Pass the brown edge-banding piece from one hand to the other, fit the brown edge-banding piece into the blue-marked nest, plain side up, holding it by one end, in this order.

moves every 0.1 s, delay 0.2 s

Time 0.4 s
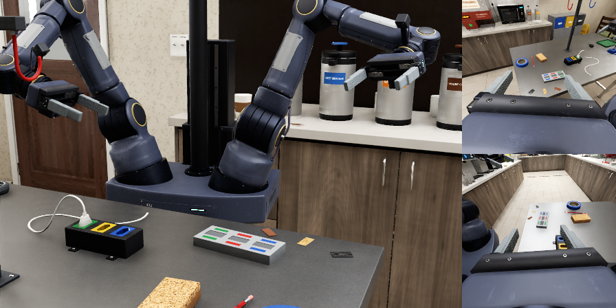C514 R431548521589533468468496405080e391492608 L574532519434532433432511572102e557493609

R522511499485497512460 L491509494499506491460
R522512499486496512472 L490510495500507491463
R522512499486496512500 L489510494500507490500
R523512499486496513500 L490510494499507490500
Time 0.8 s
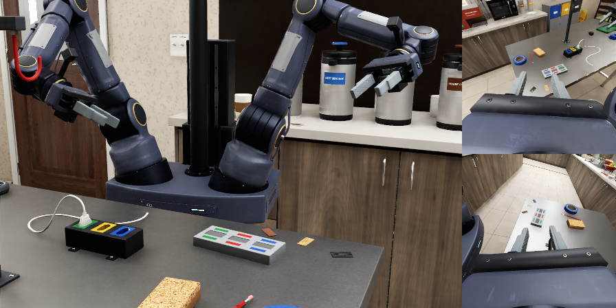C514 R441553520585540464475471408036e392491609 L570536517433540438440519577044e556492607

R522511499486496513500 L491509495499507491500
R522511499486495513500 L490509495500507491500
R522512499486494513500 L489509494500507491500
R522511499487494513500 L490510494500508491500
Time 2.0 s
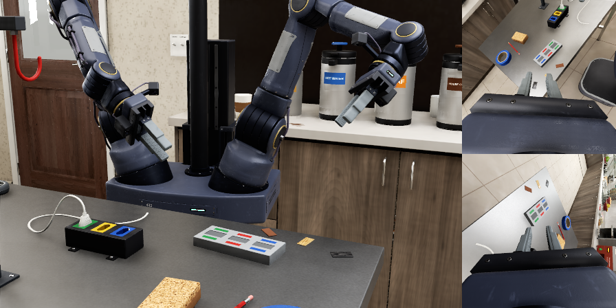C514 R470569518566560455529424441030e398491602 L558549508436566461482537591029e552490594

R522511500490492514500 L490509495500509493500
R522511499490492514500 L490509495500509493500
R522511499490491514500 L490509495500510493500
R521511499491491515500 L490509495500510494500
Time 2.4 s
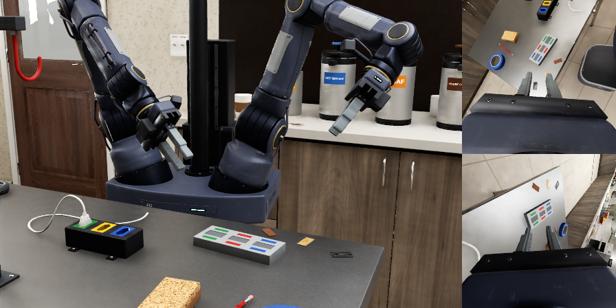C514 R480574517558566453551425458030e405490596 L554553505439573470498537593029e550489588

R521511500491491515500 L490509495500510494500
R522510500491491514500 L491508495500510494500
R522511500492491515500 L490508495500510494500
R521511499493490515500 L490509495501510494500
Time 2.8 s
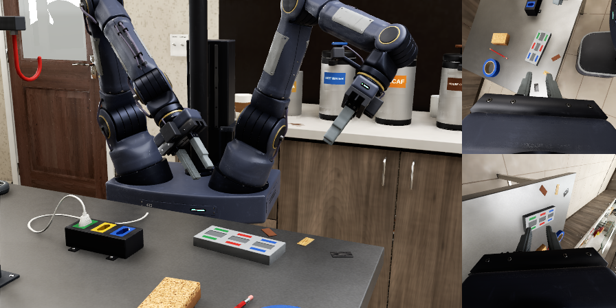C514 R490579516550571451571434477030e420488594 L550558503442579479516537592029e546489581

R522510500493490515500 L490509495501510494500
R520510500493490514500 L490509495501510495500
R521510500493490515500 L491508496500511495500
R521511499494489515500 L490508495501511495500
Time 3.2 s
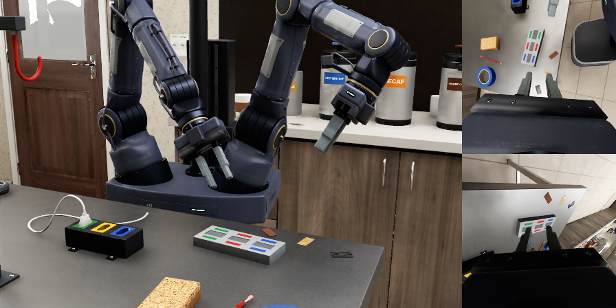C514 R499584516541576449586450495030e438489595 L546562500447584488533533588029e542490574

R523511500494489515500 L490508495501511495500
R521511500495489515500 L490509495501510495500
R522511500495489515500 L490508495501511496500
R521510499496489514500 L490508495501511496500
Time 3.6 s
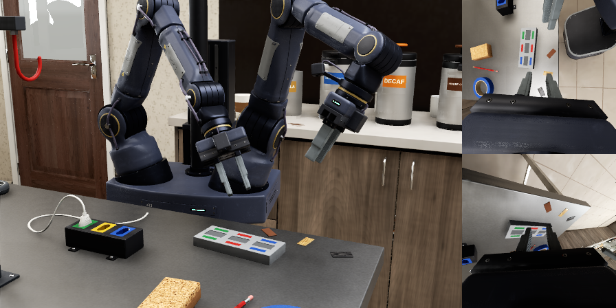C514 R509589515532579448595471514030e455493597 L542566497452588498549529582029e538491567

R522511499496489515500 L490509495502511496500
R518514498497491513500 L490508495502511496500e487507482
R514520497498493509500 L491508495502511497500e487507482
R508521495499496505500 L491507496502510497500
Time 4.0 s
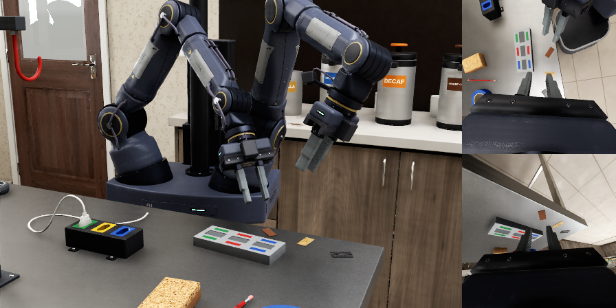C514 R518594514522582448595494530030e468500599 L538570494457590508563524574029e535493560

R504520495499498502500 L492507496501509497500
R502513498 L494505498501507498500
R500505500 L496502499501505499500
R500500501 L497500500
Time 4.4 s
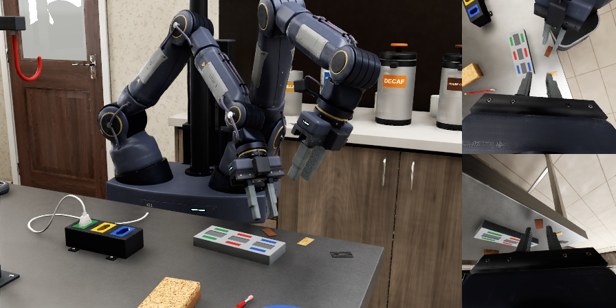C514 R522603512519583448593501536030e476506596 L535574492463592516574519564029e530496553

hold
L499500501500500500500
hold
hold
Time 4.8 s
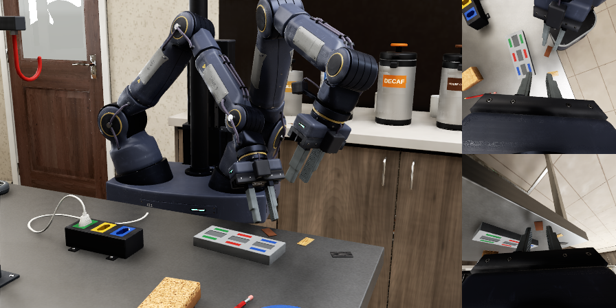C514 R522604512519583448593500535030e477507595 L534574492464592518576518562029e529497552

hold
L499498502
R499499502
L499498502
hold
R499499501
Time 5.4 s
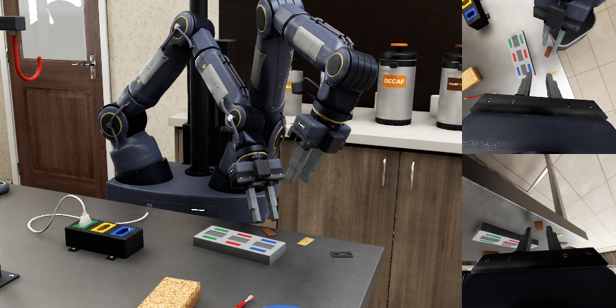C514 R522604512520583448594500535030e477507596 L534574492464592518577518562029e529497552

hold
hold
R499499501
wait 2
R500501501
R500503500
R500505499
R500507498
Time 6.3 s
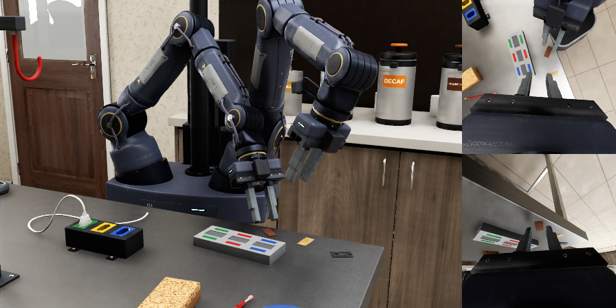C514 R522604512520583448594500535030e477507596 L534574492464592518577518562029e529497552

R500507499
R500505500
hold
hold
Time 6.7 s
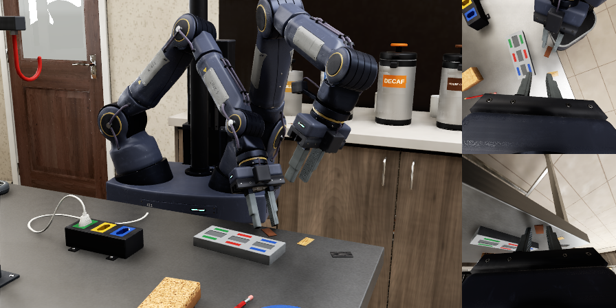C514 R522607511519583448594500535030e478509594 L534574492464592518577518562029e529497552

R499499501500500499497
R499499501500500499496
hold
hold
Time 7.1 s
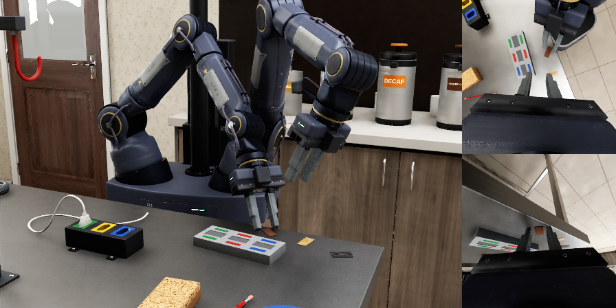C514 R522607511520583448594500535030e478509594 L534574492464592518577518562029e529497552

hold
R500499501499500500497
hold
R499499501500500500497
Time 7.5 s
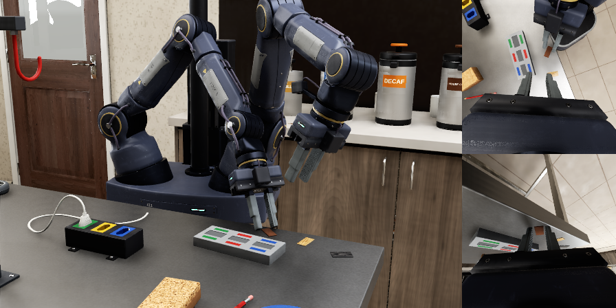C514 R522607511520583448594499535026e478509594 L534574492464592518577518562029e529497552

hold
R499499501500500500497
R500499501
R500495501 L497501500501501499500
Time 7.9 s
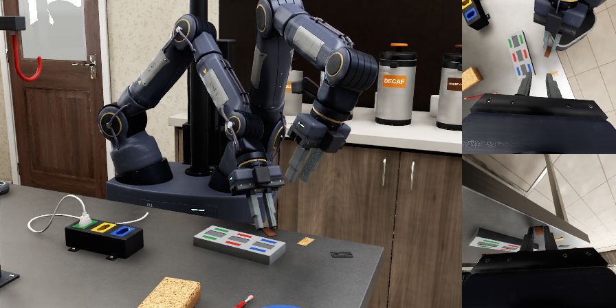C514 R522607511520583448594500535020e478509594 L534574492464592518577518562029e529497552

R499490501 L494505498503502497500
R498483498501498501500 L489510494507504495500
R498478495502496502500 L485513492509505493500
R497476488504494502500 L484517496508504493500
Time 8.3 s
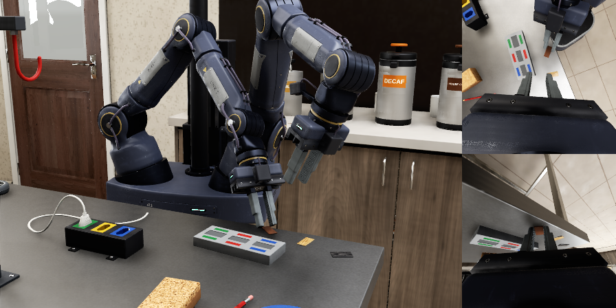C514 R522605511520583447594500535019e477508594 L533575491466592520578515561029e528498550

R496476483506491503500 L484518502506503495500
R494477479508488504500 L486518508503502498500
R495479479508488504500 L489517512501501499500
R496483484505491503500 L493512511
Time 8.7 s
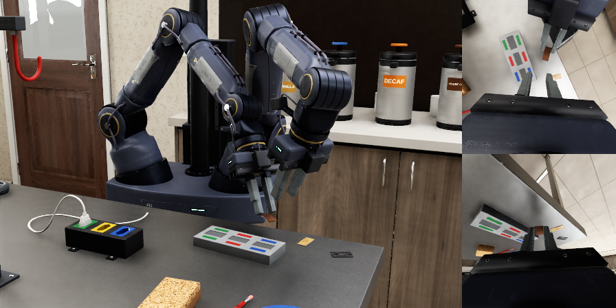C514 R521596506521586454590501544019e469504587 L527582489475591533582501557029e521504542

R497489491503494501500 L496507508
R498495497502497500500
R499498500 L498500502
R500499501
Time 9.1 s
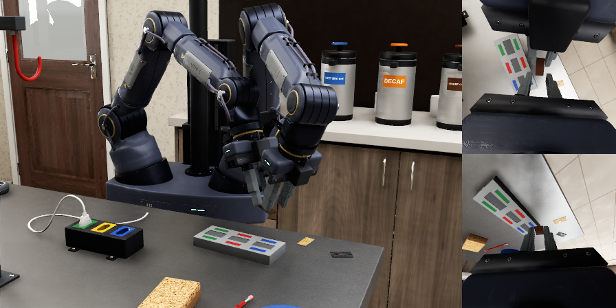C514 R520589499523591465583500556019e461506577 L524588493476591534582500557029e519503543

hold
hold
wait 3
L498501503
L497503505501499500500
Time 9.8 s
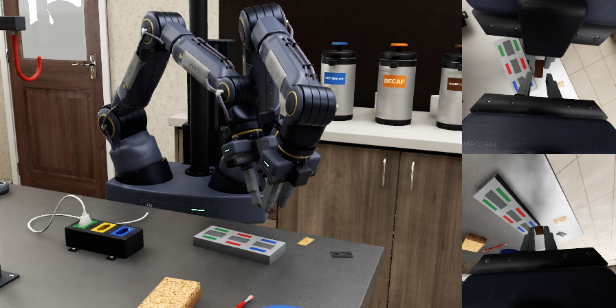C514 R520589498523591466583500556019e461506576 L523588493476591534582500557029e519503543

L497504505
L497504505
L497502503501500500500
hold
